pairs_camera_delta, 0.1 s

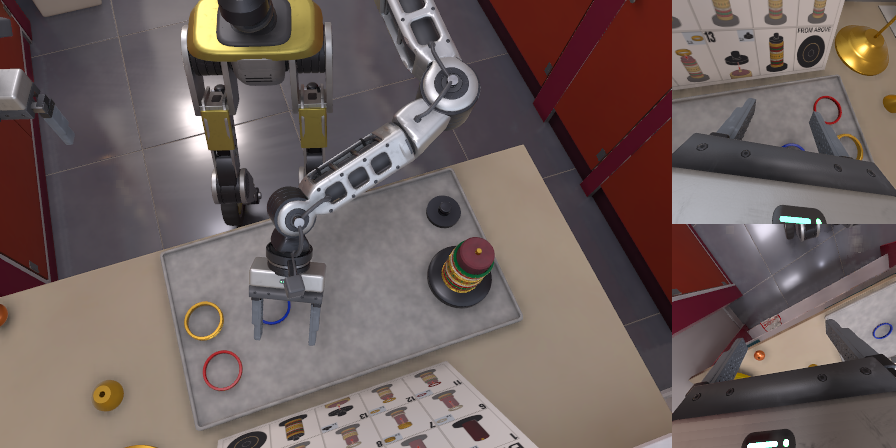R -459 -130 754, -1 39 92, 100 -3 3, 110. L -81 175 814, -8 92 37, -100 -9 3, 76. Base. Camera 1738, 1 -39 -92

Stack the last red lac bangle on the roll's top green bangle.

R: position x=+0 y=+0 z=+0 rotation rx=+0.0 ry=+0.1 rz=+0.0 | L: position x=-46 y=+25 z=+9 rotation rx=-0.3 ry=+0.7 rz=+1.3 | base forward=+0 left=+0 turn_left=+0.0
